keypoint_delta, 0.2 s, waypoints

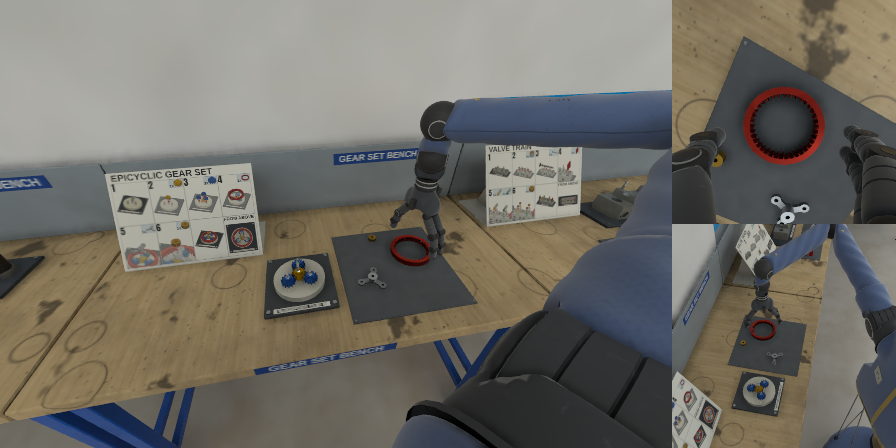R 249 519 622, 0 100 0, 57 0 -82, 152, tips 0 -89 177, 15 87 178, -15 87 178. Head -33 37. Camera 588, 0 60 80, 100 0 0

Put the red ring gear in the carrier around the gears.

R500518501501500501501499501t500501500i500500500m500500500
